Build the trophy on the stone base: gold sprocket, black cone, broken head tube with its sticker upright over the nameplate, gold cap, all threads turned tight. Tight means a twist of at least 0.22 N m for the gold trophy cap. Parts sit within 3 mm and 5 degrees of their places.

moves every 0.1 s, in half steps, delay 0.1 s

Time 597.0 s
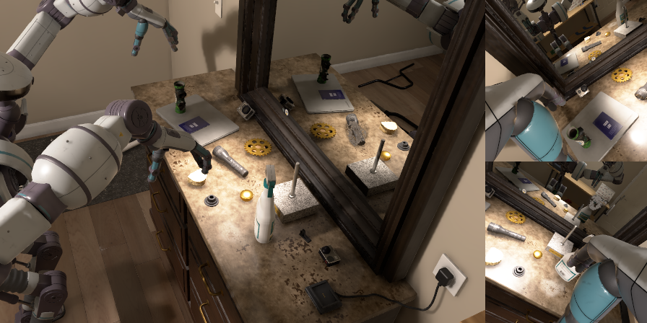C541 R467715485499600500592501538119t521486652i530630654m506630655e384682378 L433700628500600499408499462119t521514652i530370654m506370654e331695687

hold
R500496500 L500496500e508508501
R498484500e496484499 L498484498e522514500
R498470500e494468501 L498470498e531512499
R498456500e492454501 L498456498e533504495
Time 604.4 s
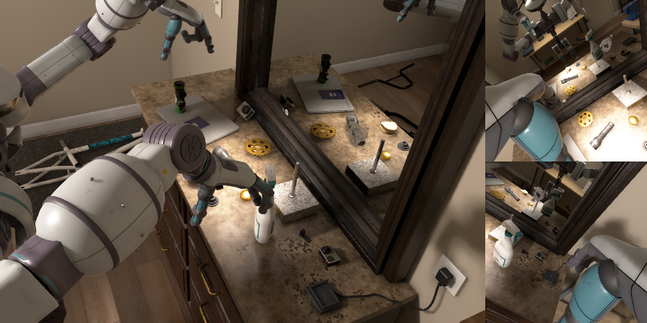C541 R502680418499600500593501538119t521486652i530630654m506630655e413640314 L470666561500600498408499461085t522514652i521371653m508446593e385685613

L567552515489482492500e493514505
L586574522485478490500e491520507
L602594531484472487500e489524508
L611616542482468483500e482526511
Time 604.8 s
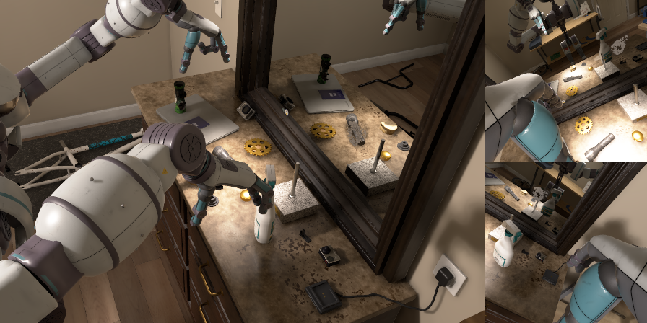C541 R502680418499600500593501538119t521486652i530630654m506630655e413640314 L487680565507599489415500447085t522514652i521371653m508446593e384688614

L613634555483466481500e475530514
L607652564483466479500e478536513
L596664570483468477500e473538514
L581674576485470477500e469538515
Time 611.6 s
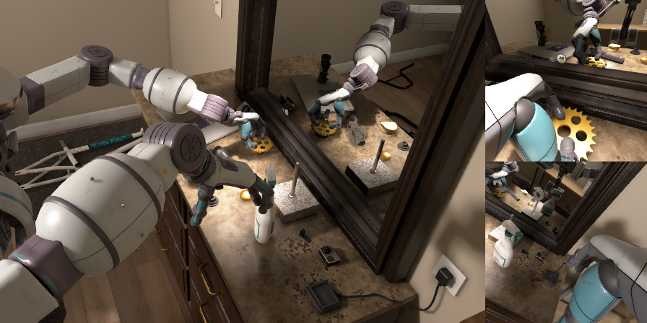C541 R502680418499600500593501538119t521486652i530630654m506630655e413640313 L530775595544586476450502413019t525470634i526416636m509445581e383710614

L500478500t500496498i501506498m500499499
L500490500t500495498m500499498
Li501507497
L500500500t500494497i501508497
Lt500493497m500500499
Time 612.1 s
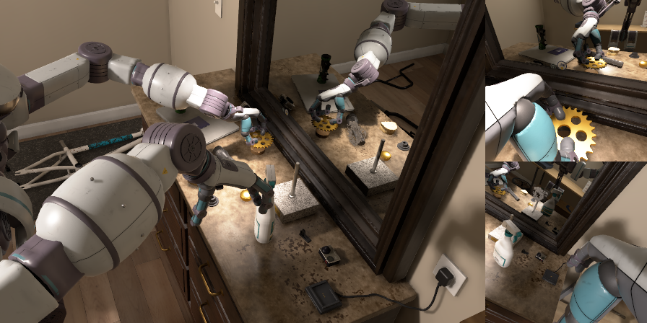C541 R502680418499600500593501538119t521486652i530630654m506630655e413640314 L530772595544586476450502414020t525470634i526416636m509444579e382708614

L501492496
L504478490500504500500
L507460483500508500500
L510446475500512500500
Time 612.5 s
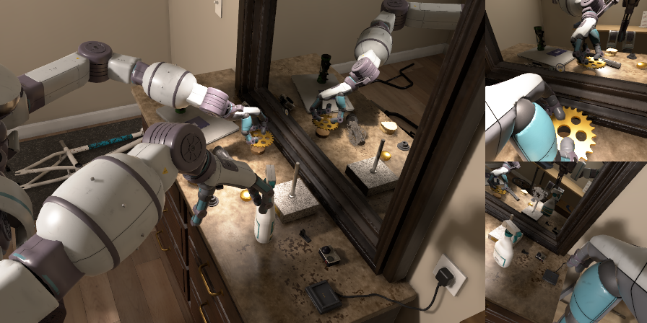C541 R502680418499600500593501538119t521486652i530630654m506630655e413640314 L531768593544586475448502415020t524470634i526415636m509444579e383707614

L518428462500518500500e511462498
L522416451500524502500e515454494
L528408442500528502500e522456489
L528410438500532502500e527460486
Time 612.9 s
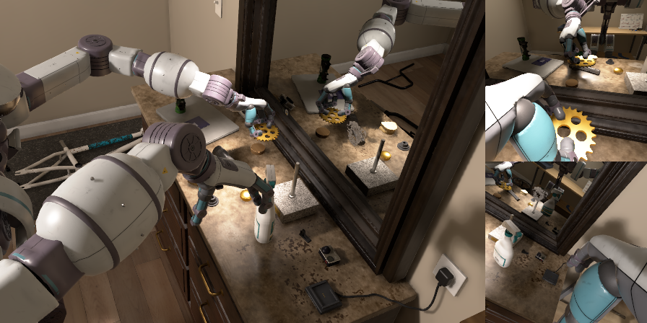C541 R502679418499600500593501538119t521486652i530630654m506630655e413640314 L535752584539587469435502424020t524470634i526415636m509444579e386699613

L531418430500536502500e533464481
L534424424498538500500e540468476
L540436417498542500500
L542448412500544500500
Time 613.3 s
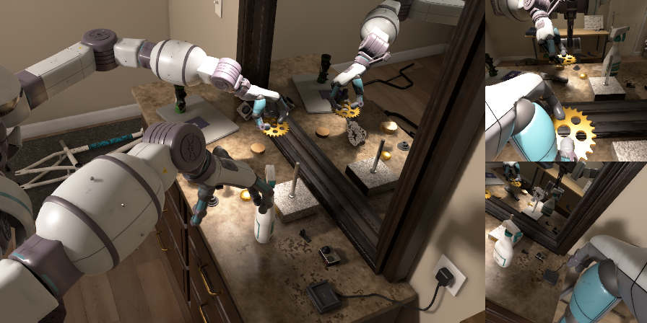C541 R502680418499600500593501538119t521486652i530630654m506630655e413639314 L542736568528587459417501445020t524470634i526415636m509444579e394692608

L543468408500544502500
L542484412500544502500e562508451
L537498423498538500500e558512455
L530502438498530500500
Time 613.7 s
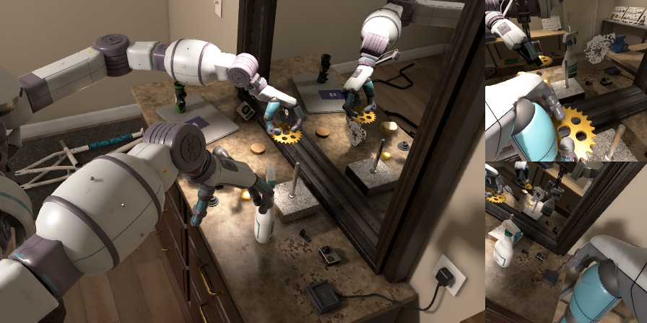C541 R503680418499600500593501538119t521486652i530630654m506630655e413640314 L550732549514587452404500473020t524470634i526415636m509444579e407693599

L519506458500520500500
L512504474500514500500
L504504488
hold
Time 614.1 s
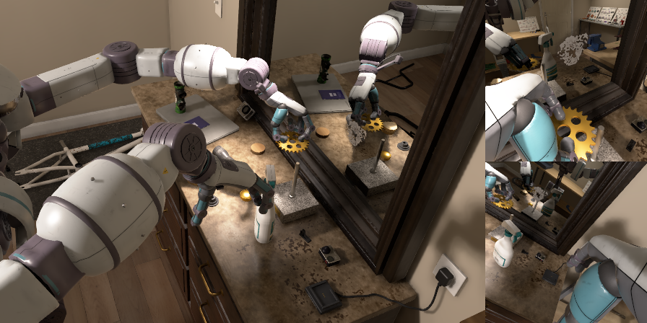C541 R502680418499600500593501538119t521486652i530630654m506630655e413640314 L553733542508587451401500484020t524470634i526415636m509444579e412696594

hold
hold
L501502494
L504502486
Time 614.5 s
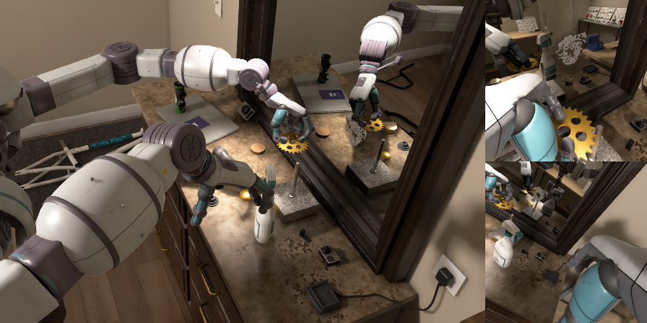C541 R502680418499600500593501538119t521486652i530630654m506630655e413640314 L553733542508587451401500483020t524470634i526415636m509444579e412696594

L506504475
L508504465
L508506451
L509508443e517494480
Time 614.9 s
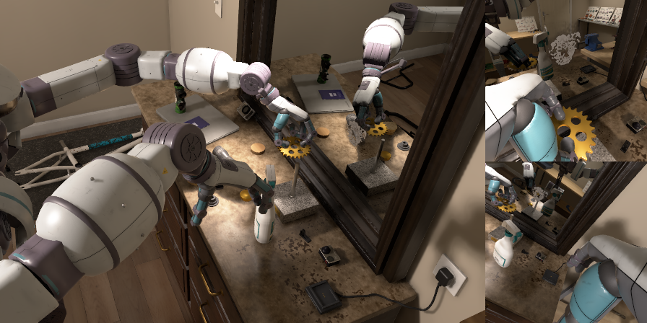C541 R502680418499600500593501538119t521486652i530630654m506630655e413640314 L555734535508587451401500483020t524470634i526415636m509444579e415696591

L509510447500500498500e517494482
L509512455e517498482
L507520467
L505528479
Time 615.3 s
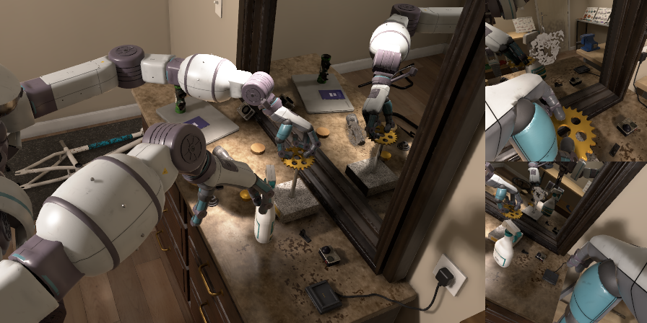C541 R502680418499600500593501538119t521486652i530630654m506630655e413640314 L557737526509587451401500483020t524470634i526415636m509444579e418696588

L502542490
L500552498
L500566502e500530500
L500578500e500534498
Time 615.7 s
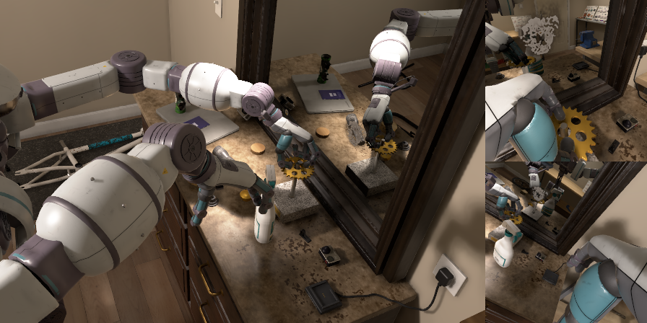C541 R502680418499600500593501538119t521486652i530630654m506630655e413640314 L557747525509587451401500483020t524470634i526415636m509444579e418701587

L500586500e501540496
L500586500e501544494
L500578500e501540494
L500564500e501532494
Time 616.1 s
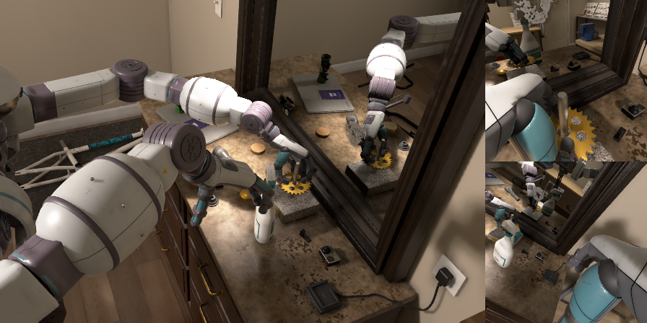C541 R502680418499600500593501538119t521486652i530630654m506630655e413640313 L557765524508587451401500483020t524470634i526415636m509444579e418710586

L500544500
L500528500
L500512500
hold
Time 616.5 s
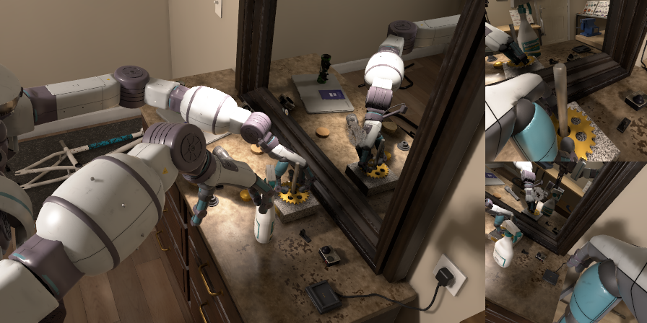C541 R502680418499600500593501538119t521486652i530630654m506630655e413640313 L557772524509587451401500483020t524470634i526415636m509444579e419713585

hold
L498504500
L496508501
L496512501
L500510502
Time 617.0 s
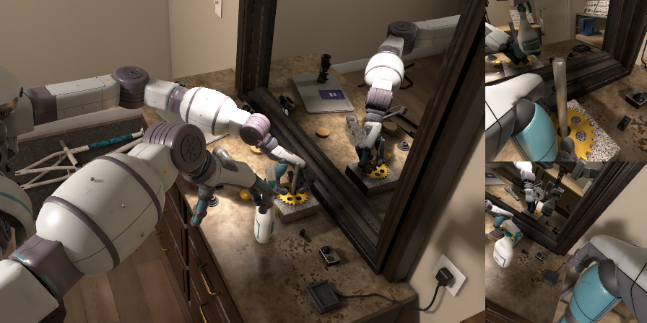C541 R502680418499600500593501538119t521486652i530630654m506630655e413640313 L556773525509587451401500483020t524470634i526415636m509444579e418714586

L504508501
L506504501
L502504502
L497506504
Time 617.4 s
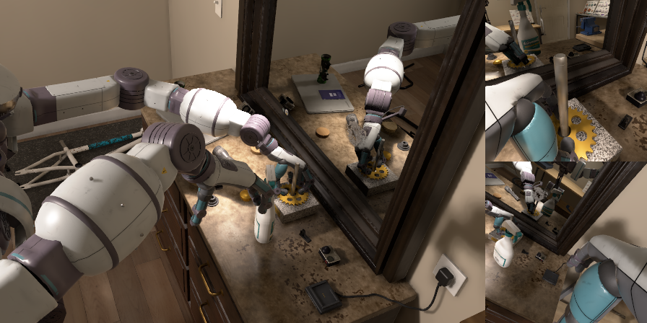C541 R502679418499600500593500538119t521486652i530630654m506630655e413640313 L557774525509587451401500483020t525470634i526416636m509444579e418715585

L496506501
L494506499
L497504495
L499504492
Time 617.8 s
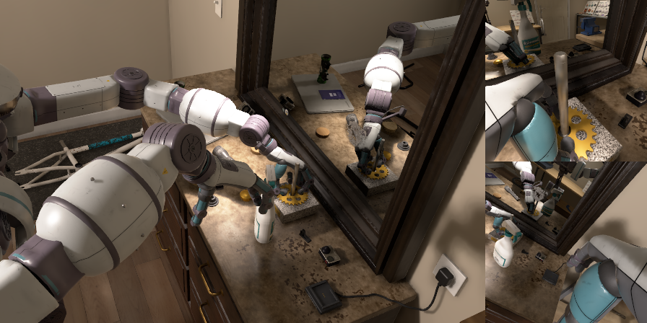C541 R502680418499600500593501538119t521486652i530630654m506630655e413640313 L556774525509587451401501483019t525470633i526415636m509444579e418715586

L503506492
L505504497
L506502501
L506502503
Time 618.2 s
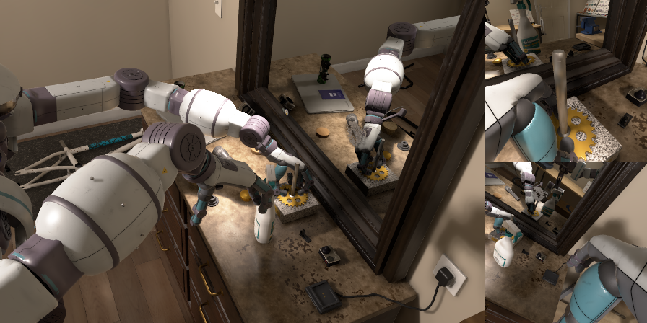C541 R502680418499600500593501538119t521486652i530630654m506630655e413640314 L556775524509587451401500483020t524470634i525415636m509444579e418715585

L504504503
L500506500
hold
hold
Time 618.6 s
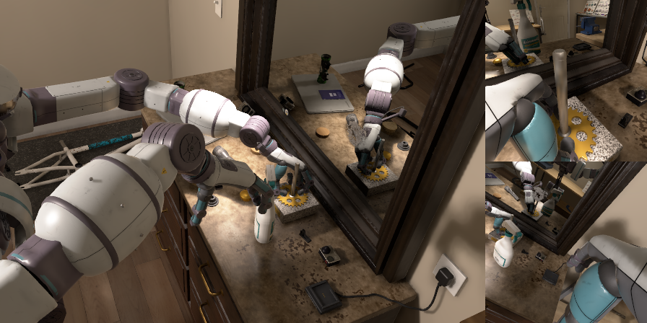C541 R502680418499600500593501538119t521486652i530630654m506630655e413640313 L556775525509587451401500483020t525470634i526416636m509444579e418715585

hold
L500504498t501495498i501506498
L500502498t500498499i500502499
Lt500501500i500499500
L500500498
L502494500t500502500i500499500
L499486504t500502500i500498500
L498468514t500503500i500496500m500501503e498478510
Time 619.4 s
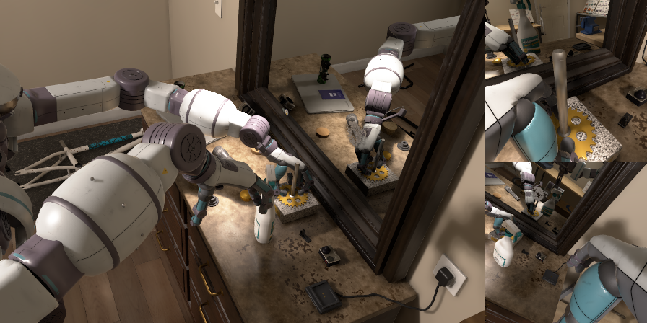C541 R502680418499600500593501538119t521486652i530630654m506630655e413640313 L557774525509587451401500483021t525471633i525415636m509444579e418715585

L496452526t499505501i499494500m500501508e494472515
L494440536t499503500m500502509e491470519
L494438539m500500509e487472520
L495450534i500499499m500500506
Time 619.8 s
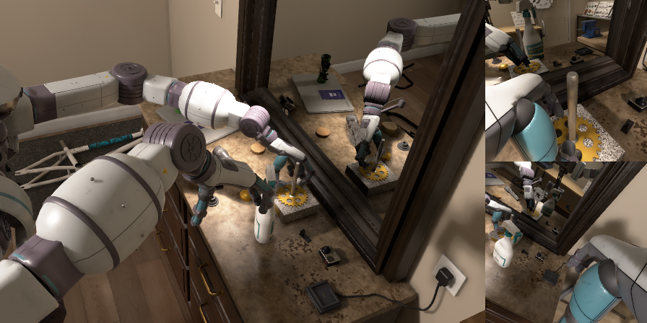C541 R502680418499600500593501538119t521486652i530630654m506630655e413640313 L556764530509587451401501483028t524476634i525409636m509446587e416709589

L497468522
L498486510m500500502
hold
hold
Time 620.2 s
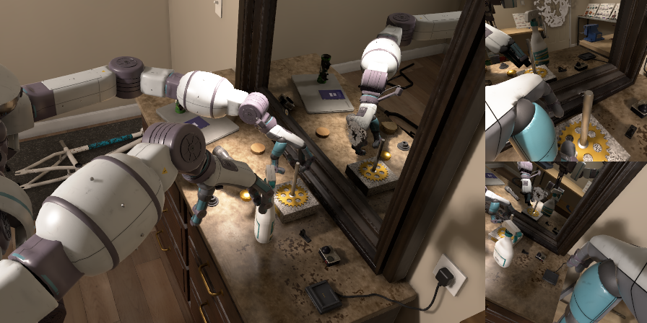C541 R502680418499600500593501538119t521486652i530630654m506630655e413640314 L555758534509587451401500483028t524476633i525408635m509446592e414707591

hold
L488502500t500501501i500499501
L471506502500498502500
L447512502500494500500
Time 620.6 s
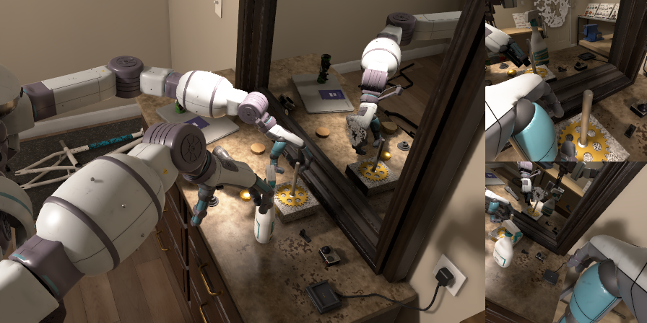C541 R503680418499600500593501538119t521486652i530630654m506630655e413640313 L552759534509587451402500483029t524476634i525407636m509446593e413707593

L427514500498492500500e443490554
L404518503498490500500
L390520503500488500500
L382524501500488500500
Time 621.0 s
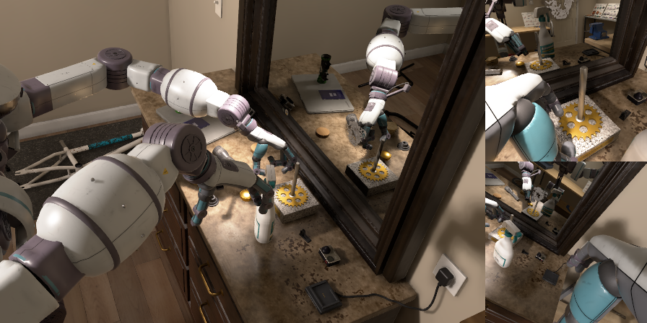C541 R502680418499600501593501538119t521486652i530630654m506630655e413640313 L534762535513587452403501475029t524476634i525407636m509446593e398706605

L382524501498488502500e412508557
L382524501498488502500e413508551
L382524501500488502500e414512545
L383524499500490502500e415514539
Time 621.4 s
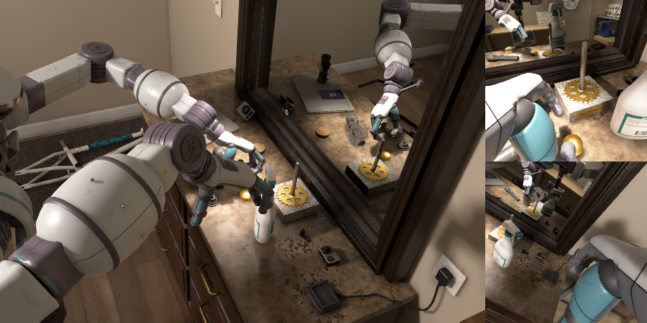C541 R502680418499600501593501538119t521486652i530630654m506630655e413640313 L510766535519586453406502466029t524476634i525407636m509446593e380708616

L385524500500490502500
L396520502500490502500
L413518502500492502500
L439512500500494502500
